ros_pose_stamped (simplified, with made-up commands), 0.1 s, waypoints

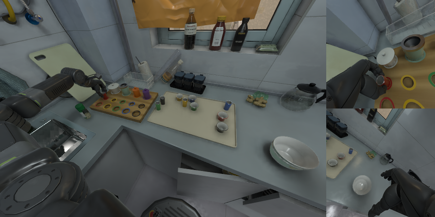R 443 -255 1055, 0 0 -100, 100 0 0, 96, tips 15 -12 123, 21 106 124, 4 106 125, -13 107 122, -28 104 102. L 422 727 861, 2 -1 -100, -82 -57 -1, 24, tips 15 -28 124, 23 -67 125, 6 -66 125, -10 -43 56, -22 -42 51. Base. Head 32 37. Camera 144 47 1273, 58 42 -70, 52 -85 -8
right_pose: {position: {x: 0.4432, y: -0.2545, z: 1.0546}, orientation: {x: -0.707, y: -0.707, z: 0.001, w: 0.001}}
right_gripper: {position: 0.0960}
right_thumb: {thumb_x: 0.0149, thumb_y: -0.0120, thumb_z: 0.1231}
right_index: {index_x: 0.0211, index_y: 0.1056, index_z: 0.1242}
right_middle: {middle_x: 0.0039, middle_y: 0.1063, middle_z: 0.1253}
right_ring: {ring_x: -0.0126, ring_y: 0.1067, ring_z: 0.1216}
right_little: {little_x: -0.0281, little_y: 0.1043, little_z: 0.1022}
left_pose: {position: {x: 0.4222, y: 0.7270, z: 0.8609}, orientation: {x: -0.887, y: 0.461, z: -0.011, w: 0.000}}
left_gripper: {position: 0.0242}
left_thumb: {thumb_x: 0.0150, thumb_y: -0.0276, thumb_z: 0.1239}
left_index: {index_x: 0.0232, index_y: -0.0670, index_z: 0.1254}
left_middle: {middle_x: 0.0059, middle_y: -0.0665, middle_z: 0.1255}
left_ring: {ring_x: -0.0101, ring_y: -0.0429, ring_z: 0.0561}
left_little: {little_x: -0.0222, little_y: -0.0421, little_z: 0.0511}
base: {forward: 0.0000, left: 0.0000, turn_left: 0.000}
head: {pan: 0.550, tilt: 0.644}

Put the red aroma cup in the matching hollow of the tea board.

right_pose: {position: {x: 0.4431, y: -0.2546, z: 1.0546}, orientation: {x: -0.707, y: -0.707, z: 0.000, w: 0.001}}
left_pose: {position: {x: 0.4221, y: 0.7268, z: 0.8598}, orientation: {x: -0.887, y: 0.461, z: -0.011, w: 0.000}}
left_gripper: {position: 0.0268}
left_thumb: {thumb_x: 0.0149, thumb_y: -0.0266, thumb_z: 0.1239}
left_index: {index_x: 0.0232, index_y: -0.0691, index_z: 0.1255}
left_middle: {middle_x: 0.0059, middle_y: -0.0675, middle_z: 0.1255}
left_ring: {ring_x: -0.0102, ring_y: -0.0423, ring_z: 0.0566}
left_little: {little_x: -0.0218, little_y: -0.0422, little_z: 0.0512}
base: {forward: 0.0001, left: 0.0002, turn_left: 0.000}
head: {pan: 0.542, tilt: 0.644}
